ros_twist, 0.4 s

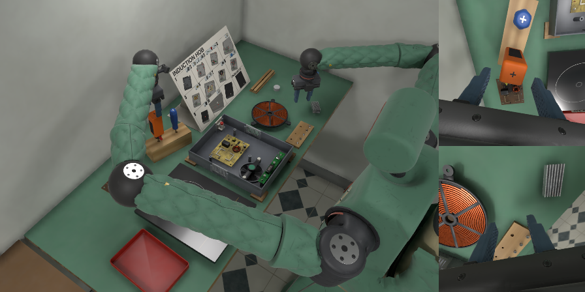R 573 -462 108, 0 1 -100, -63 -78 -1, 45. L 897 98 253, 0 0 -100, -98 21 0, 64. Base. Camera 1 787 1289, 42 -51 -75, -76 -64 0

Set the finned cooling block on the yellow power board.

right_twist: {linear: {x: -0.067, y: -0.192, z: -0.094}, angular: {x: 0.00, y: 0.02, z: -0.34}}
right_gripper: {position: 0.049}
left_twist: {linear: {x: -0.001, y: -0.001, z: 0.001}, angular: {x: 0.00, y: 0.00, z: 0.00}}
left_gripper: {position: 0.064}
cmd_vel: {linear: {x: 0.000, y: 0.000}, angular: {z: 0.000}}
